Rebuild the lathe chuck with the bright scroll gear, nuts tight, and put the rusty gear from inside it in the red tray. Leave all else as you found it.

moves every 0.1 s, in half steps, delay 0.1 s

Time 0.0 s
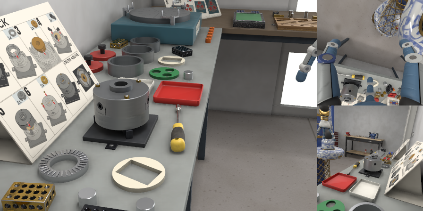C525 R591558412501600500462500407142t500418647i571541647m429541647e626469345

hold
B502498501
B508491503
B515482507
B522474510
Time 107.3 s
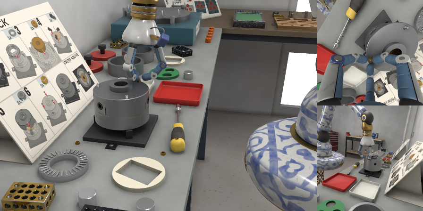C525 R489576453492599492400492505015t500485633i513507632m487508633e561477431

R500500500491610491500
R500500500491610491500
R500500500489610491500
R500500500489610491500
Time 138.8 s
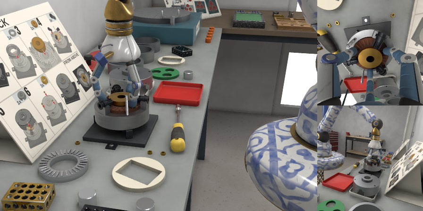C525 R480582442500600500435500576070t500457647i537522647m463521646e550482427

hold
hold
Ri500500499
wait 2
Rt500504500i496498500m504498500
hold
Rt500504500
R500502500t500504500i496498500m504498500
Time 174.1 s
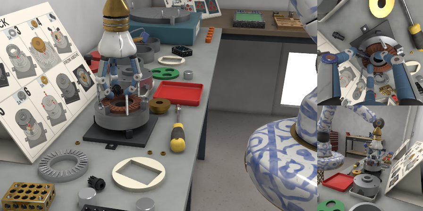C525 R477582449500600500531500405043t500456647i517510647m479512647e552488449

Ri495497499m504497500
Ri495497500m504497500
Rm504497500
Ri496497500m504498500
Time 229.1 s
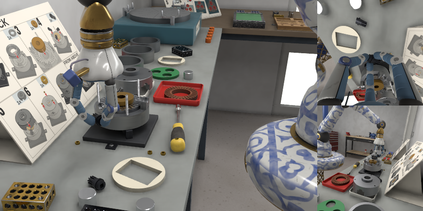C525 R473577407499600500428499570014t500488646i516509646m487507646e547483421

R501460566500394500500
R502472580502394500500
R501478590502394500500
R501482594502394500500
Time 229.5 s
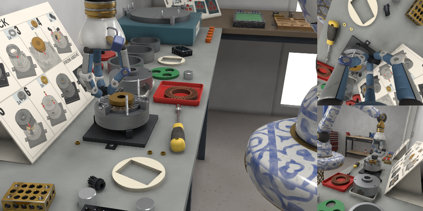C525 R474568422499600500400499495014t500488646i516509646m487507646e551482430

R503484592500396500500
R503486588502396500500
R502494582502394502500
R503506570502394502500e503518554
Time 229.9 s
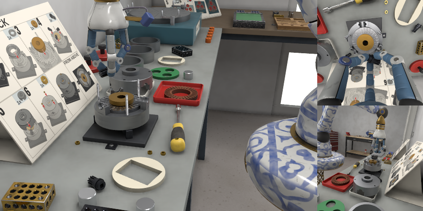C525 R474564442500600499434499425014t500488646i516509646m487507646e553484440

R502520558502396500500i486494493e499522552
R500542542502400500500
R501556526500410502500
R501548512500446502500
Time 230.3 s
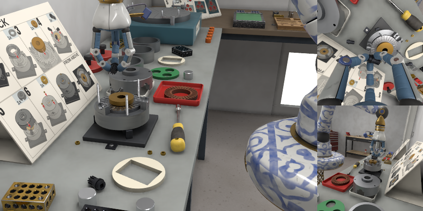C525 R475569455501600500508500400014t500488646i516509646m487507646e553488451

R502534504500482502500
R500518498
hold
hold
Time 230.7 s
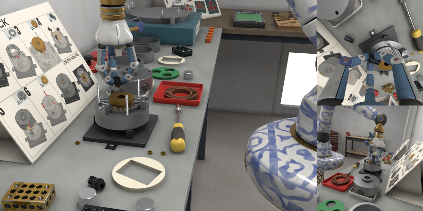C525 R475577457500600499532499405014t500488646i516509646m487507646e552491455

hold
hold
R500504500502500500500
R500510500
R500512500
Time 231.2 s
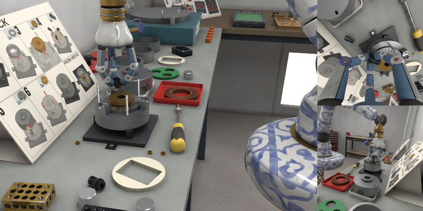C525 R475578457500600500532500405014t500488646i516509646m487507646e552491455

R500512500
R500508500
hold
hold
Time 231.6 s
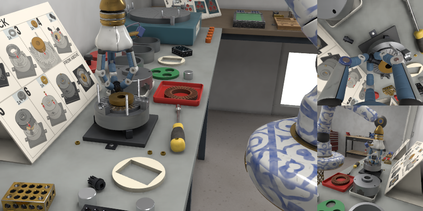C525 R475580457500600500532500405014t500488646i516509646m487507646e551492455

Rt500506497i489496495m511495495
Rt500502499i496498498m504498498
Rt500499500i501500500m499500500
Rt500499500i501501500m499501500
Rt500498500i501501500m498501500
Rt500498500i502501500m498501500
Rt500494500i504503500m496502500
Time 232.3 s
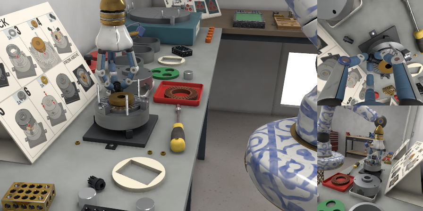C525 R475580457500600500532500405018t500486646i518510646m485508647e551492455

Rt500494500m496503500
Rt500495500
Ri500500501
R502500500i498499500
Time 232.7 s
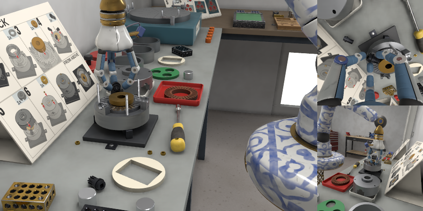C525 R475580457500600500532500405028t500480646i521512646m481511646e551492455

R503500494
R505498487t500499501i498499500
R505498485
R505498487
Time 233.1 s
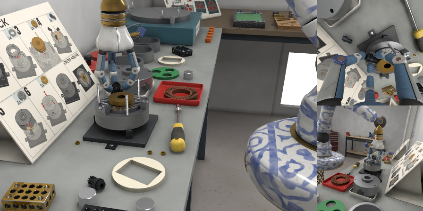C525 R475580455500600500532500405029t500479646i520512646m481511646e551491454

R503500492
hold
Rt500502499
hold
R500498500
R498492504t500503499
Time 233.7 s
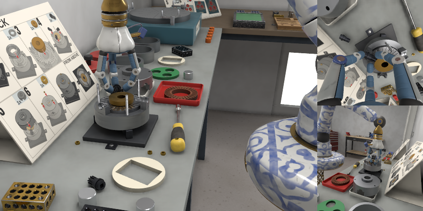C525 R476580454500600500532500405030t500476647i519511647m481511646e552490454

R497484508
R499474506t500502499
R498464502500506500500t500497500i503501500m498501500
R500444498500530498500t500496500
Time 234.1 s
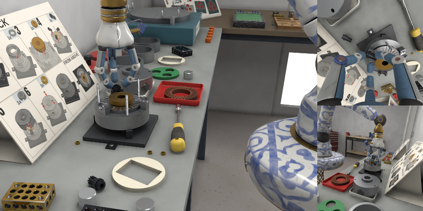C525 R475577455500600500532500405028t500479646i519511647m481511646e552490453

R499430492500558498500
R499432474500580500500i501501500
R499446452500594500500
R499476430498596498500
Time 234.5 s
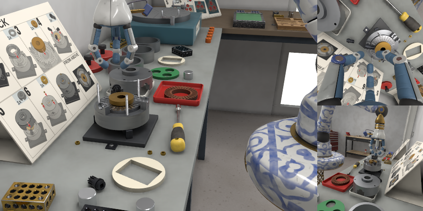C525 R475563452500600500492501400034t500475646i522512647m479512647e554485447

R497506414498592498500
R499526408498584498500
R501536407498578498500
R501538409500576498500e485502467
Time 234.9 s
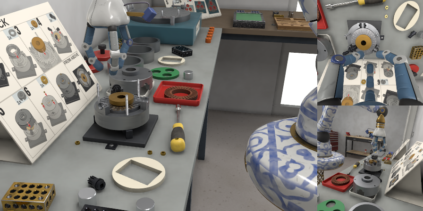C525 R475563434500600500430500429034t500475646i522513647m479512647e553482437

R501538407500576500500
R499540408498576500500
R499538408498576500500
R501540407498578500500
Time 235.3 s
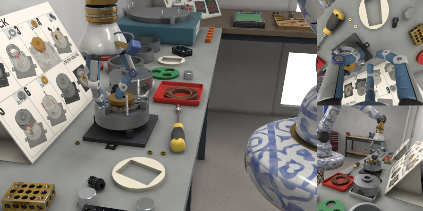C525 R475571414500600500402500480034t500475646i522513647m479512647e549483428

R501542409498580500500
R500544418500582500500
R501548430500578500500
R501546452498560500500
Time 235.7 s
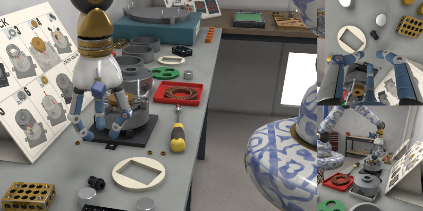C525 R475581394500600500408500540034t500475646i522513647m479512647e544485418

R501538474498538500500
R501522490500518500500
R500506498500506502500
hold
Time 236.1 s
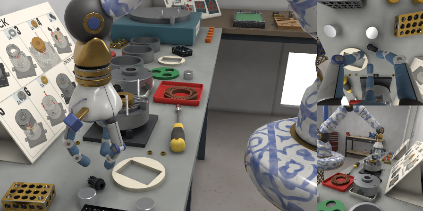C525 R475589387500600500426500567034t500475646i522513647m479512647e541488412

hold
hold
hold
hold
R499516490500498498500
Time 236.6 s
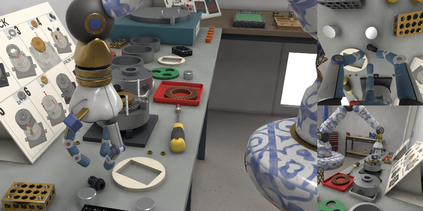C525 R475589387499600500426500567034t500475646i522513647m479512647e541488412

R498534480
R498542482
R501540490
R502534496
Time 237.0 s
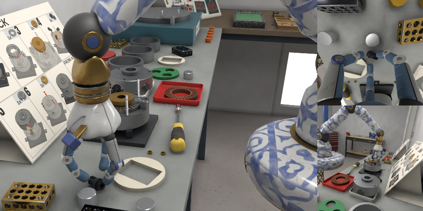C525 R474596384501600500426501567034t500475646i522513647m479512647e537491411

R500524498
R500510500
hold
hold
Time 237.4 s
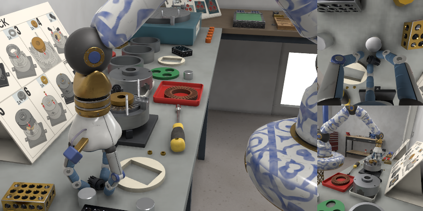C525 R474601383500600499425501567034t500475646i522513647m479512647e535493410

Rt500502500i497498500m502499500
Rt500504500i495497500m504498500
Rt500504500
R500500500t500504500i495497500m504498500
Rt500504500i495497500m504497500e497502506
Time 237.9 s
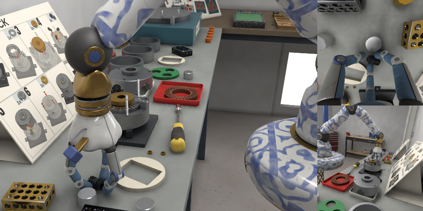C525 R474601383500600499425501567025t500479646i517510647m482511647e535493410

Rt500504500i495497500m504497500
Rt500504501i499500500m501500500
Rt500504500i500500499m500501499
Rt500505500
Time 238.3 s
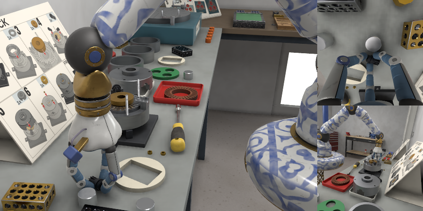C525 R474601383500600499426501567019t500484647i515508648m483509647e535493411

Rt500505500
Rt500505500
Rt500502498i494497497m505497498
Rt500505496i488493494m511493495
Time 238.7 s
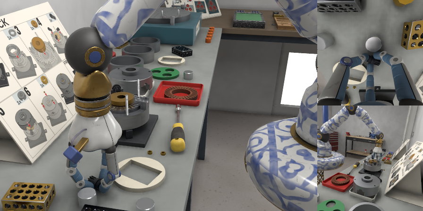C525 R474601383500600499425501567017t500489647i516509647m483510646e535493411

Rt500509494i484491491m515491492
Ri486493493m514492493
Rm513493493
hold
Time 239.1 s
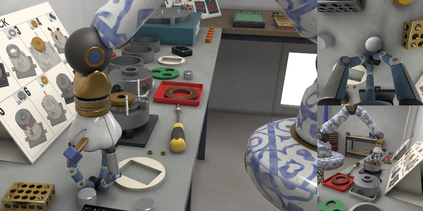C525 R474601383500600499425501567014t500488646i514508646m484509646e535493411

hold
R500490500
R500476502502498500500
R503450510500492500500
R508428521500486500500
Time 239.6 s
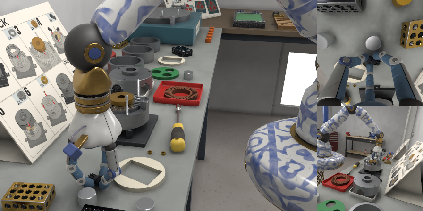C525 R474598383500600500425500566014t500488646i514508646m484509646e536492411

R517422545500482500500
R523430564500480500500
R528442580500480500500
R531450589500482498500
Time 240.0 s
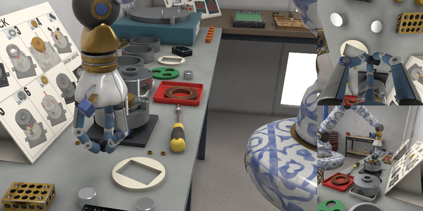C525 R478583393500600500417500556014t500488646i514508646m484509646e546484416

R534456593502482498500
R534460593502482498500
R534460593500482500500
R534460595500482500500
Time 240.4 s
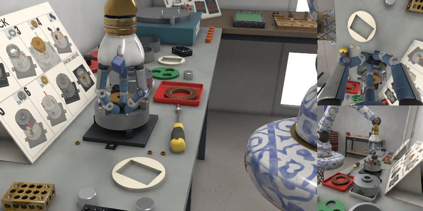C525 R485573412500600500410500544014t500488646i514508646m484509646e558477423

R534470597502480498500
R534486593502476498500
R527520572502476500500
R517550545502482500500
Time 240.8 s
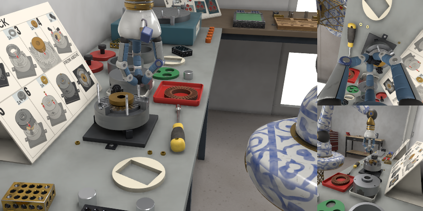C525 R493567433500600499404500529014t500488646i514508646m484509646e567474426

R506552521502490498500
R503536506
R502518500
hold
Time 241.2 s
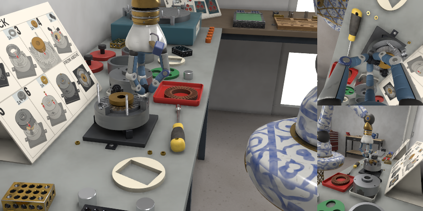C525 R495576439501600500402501520014t500488646i514508646m484509646e565475429

Rm514494493
hold
R500500498
R500504498500500502500
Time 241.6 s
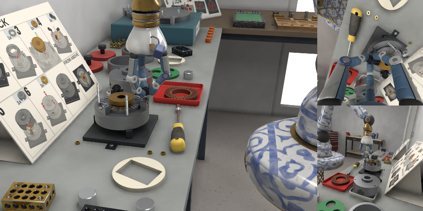C525 R495577439501600500402501520014t500488646i514508646m485509646e564475429

R498510500
R498512500
R500512500
hold
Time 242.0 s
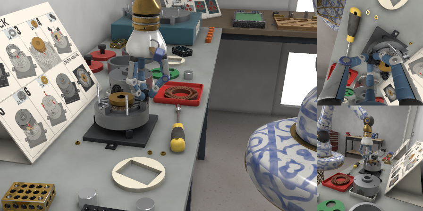C525 R495579439500600500402500520014t500488646i514508646m485509646e564476429

R500502500
hold
hold
Rt500506497i490495495m510495495
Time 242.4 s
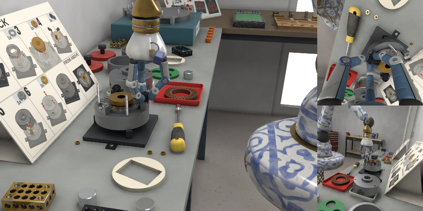C525 R495580439500600500402500520014t500488646i514508646m485509646e563476430

Rt500502499i497498499m504498499
Rt500499500i501500500m499500500
Rt500499500i501501500m499501500
Rt500498500i501501500m498501500
Rt500498500i501501500m498501500
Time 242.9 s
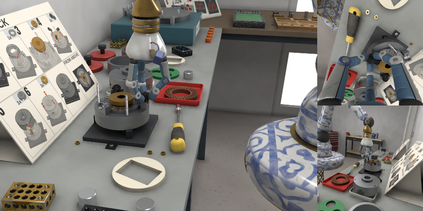C525 R495580439500600500402500520018t500487646i516508647m483510646e563476430

Rt500496500i503502500m497502500
Rt500496500m499501500
Rt500495500
Rt500496500
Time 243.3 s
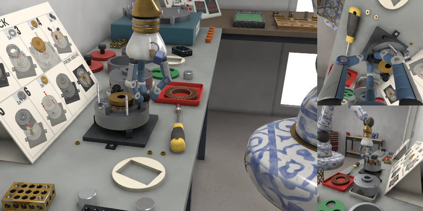C525 R495580439500600500402500520024t500483646i518510646m481511646e563476430

hold
R494500501t500498500
R488500503
R484500504
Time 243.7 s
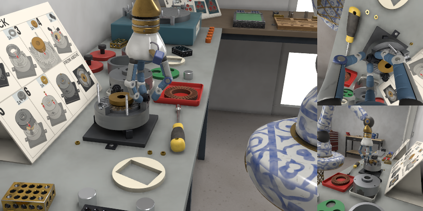C525 R494580439500600500402500520027t500479646i519511647m481511646e563476430

R486500503
R492500501
Rt500501500
hold
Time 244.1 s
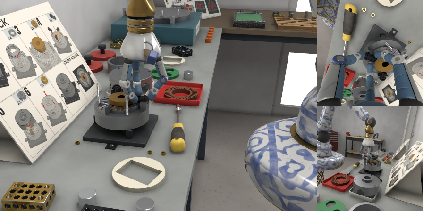C525 R492580439500600500402500520029t500477646i519511647m481511646e561477431

Rt500502500
R500498500
R504492500t500503500
R506486499
R506474499
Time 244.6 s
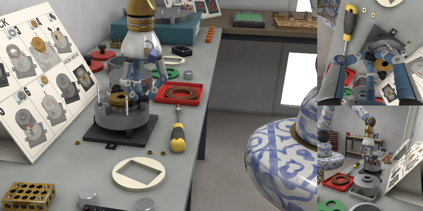C525 R492579439500600500402500520028t500478647i519511647m481511646e561477430

R500462502500494500500t500497500i502502500m498501500
R491448509500468500500t500496500i503502500m497501500
R482440520500440500500
R464452540500420500500
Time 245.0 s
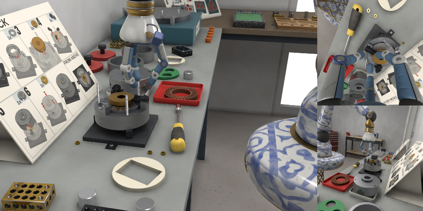C525 R491569441499600500400499503032t500476647i521512647m479512646e565475429

R446474558500408500500
R433498569500410500500
R431512573502418502500e440550564
R431518573502420502500
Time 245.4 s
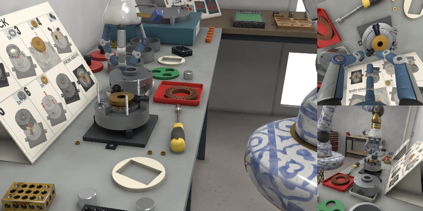C525 R477565455500600499424500435034t500475647i522513647m478512646e554483441

R431524573502420502500
R434542567502414502500
R444560558502408502500
R460576542500408504500
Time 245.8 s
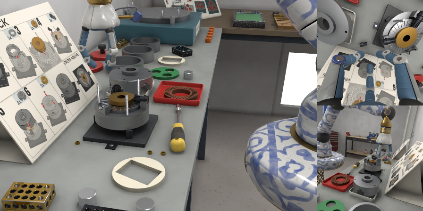C525 R465571469501600499471500404034t500475647i522513647m478512646e544495451

R476584524500416504500
R489570511502438502500
R496550502502460502500
R500526500500480502500
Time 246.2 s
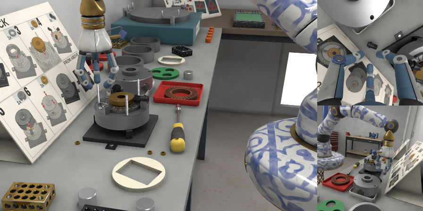C525 R460587474501600499526499403034t500475647i522513647m478512646e537507458

R500508500
R500502500
hold
hold
hold
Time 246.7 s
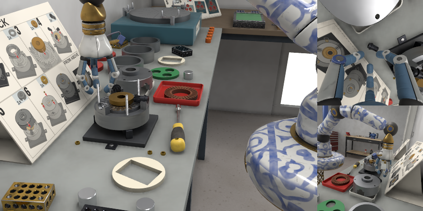C525 R460589474500600499531499405034t500475647i522513647m478512646e537508459

hold
R509516507502498500500
R516532515
R514540515502498502500
R511540509
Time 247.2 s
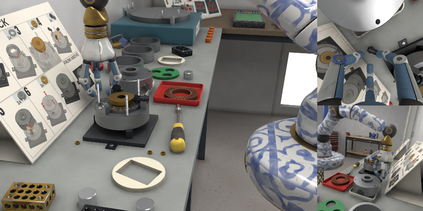C525 R462593475500600500532500405034t500475647i522513647m478512646e537508460

R507534505
R502524504
R500512500
hold
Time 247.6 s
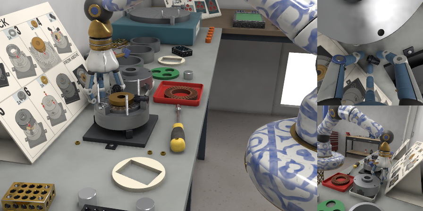C525 R463600477500600501532501405034t500475647i522513647m478512646e537510462

hold
Rt500503500i498499500m502499500
Rt500506500i496497500m504498500
hold
Rt500506500i496497500m504498500
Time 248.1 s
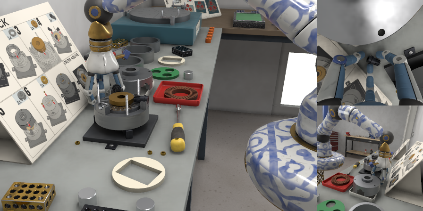C525 R463601477500600501532501405030t500478647i520512647m480511646e537510462

Rt500506500i495498500m504498500
Rt500505500i495498500m504498500
Rt500506500i495498500m504498500
Rt500506500i500500499m500501500
